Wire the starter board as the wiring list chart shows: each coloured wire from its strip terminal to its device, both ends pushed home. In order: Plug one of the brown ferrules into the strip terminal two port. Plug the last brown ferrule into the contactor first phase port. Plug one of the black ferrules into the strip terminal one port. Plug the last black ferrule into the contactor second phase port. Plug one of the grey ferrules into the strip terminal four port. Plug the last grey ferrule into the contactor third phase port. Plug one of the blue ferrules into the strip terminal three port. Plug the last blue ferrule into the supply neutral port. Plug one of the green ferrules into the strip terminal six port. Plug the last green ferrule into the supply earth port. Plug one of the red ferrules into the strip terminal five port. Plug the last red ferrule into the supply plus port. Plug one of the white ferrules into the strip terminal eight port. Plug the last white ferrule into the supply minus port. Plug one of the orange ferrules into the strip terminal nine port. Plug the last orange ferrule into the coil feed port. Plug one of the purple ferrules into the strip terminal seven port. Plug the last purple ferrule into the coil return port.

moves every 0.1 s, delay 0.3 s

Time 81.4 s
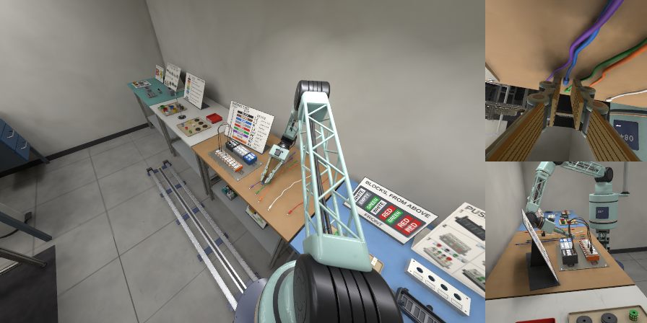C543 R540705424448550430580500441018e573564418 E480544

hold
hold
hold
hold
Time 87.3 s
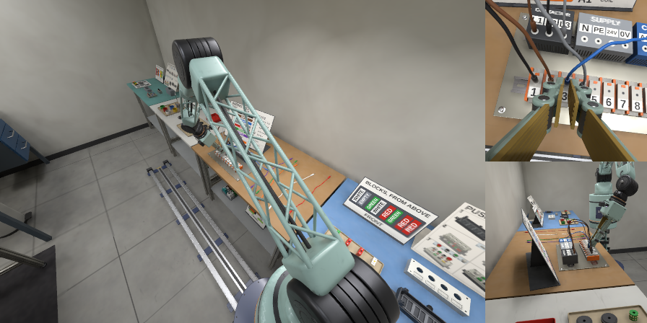C543 R464688480540586532565498424008e471527387 E480544

R500508499
R500509499
R500511500
R501512500
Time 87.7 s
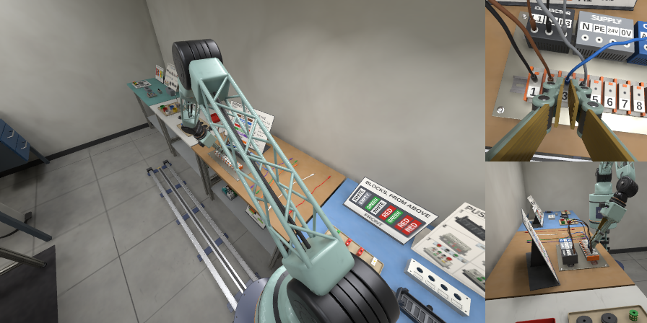C543 R464690480540585533565499424008e470528387 E480544

R501512500
hold
hold
R500505500
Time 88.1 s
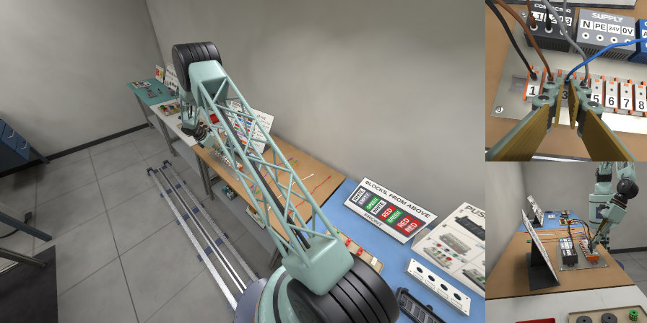C543 R464691480541585533565498424008e470530388 E480544

R500501500498500502510
R500500500
hold
R500499500
